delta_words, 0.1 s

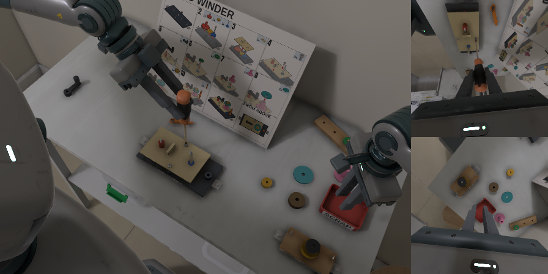R 318 721 301, 0 100 0, -9 0 100, 20. L -34 652 487, 60 74 -29, 43 0 90, 33. Base. Camera 850, 2 85 53, 100 -3 0

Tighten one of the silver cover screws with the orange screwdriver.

R right 0 tipaway 0 L down 2 close 10
